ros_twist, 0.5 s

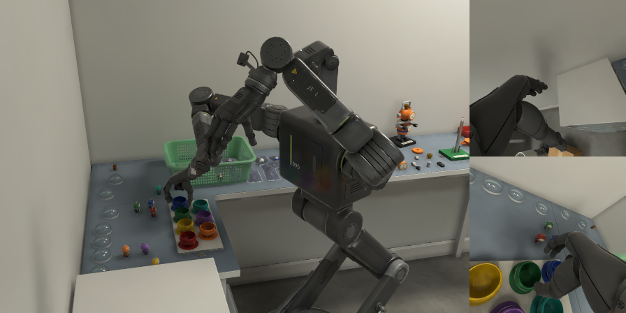R 362 -343 74, 4 -2 -100, 62 -79 4, 59, tips 15 10 124, 24 83 126, 6 83 126, -10 41 63, -22 39 58. L 484 198 517, 0 0 -100, -100 0 0, 96, tips 15 12 123, 21 -106 124, 4 -106 125, -13 -107 122, -28 -104 102. Base. Camera 1013 1034 952, -49 -76 -42, -84 54 0

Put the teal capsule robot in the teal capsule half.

right_twist: {linear: {x: -0.001, y: -0.033, z: 0.006}, angular: {x: -0.02, y: -0.06, z: -0.69}}
right_gripper: {position: 0.059}
right_thumb: {thumb_x: 0.000, thumb_y: 0.000, thumb_z: 0.000}
right_index: {index_x: 0.000, index_y: 0.000, index_z: 0.000}
right_middle: {middle_x: 0.000, middle_y: 0.000, middle_z: 0.000}
right_ring: {ring_x: 0.000, ring_y: -0.002, ring_z: 0.004}
right_little: {little_x: 0.001, little_y: 0.000, little_z: 0.003}
left_twist: {linear: {x: 0.000, y: 0.000, z: 0.000}, angular: {x: 0.00, y: 0.00, z: 0.00}}
left_gripper: {position: 0.096}
left_thumb: {thumb_x: 0.000, thumb_y: 0.000, thumb_z: 0.000}
left_index: {index_x: 0.000, index_y: 0.000, index_z: 0.000}
left_middle: {middle_x: 0.000, middle_y: 0.000, middle_z: 0.000}
left_ring: {ring_x: 0.000, ring_y: 0.000, ring_z: 0.000}
left_little: {little_x: 0.000, little_y: 0.000, little_z: 0.000}
cmd_vel: {linear: {x: 0.000, y: 0.000}, angular: {z: 0.000}}
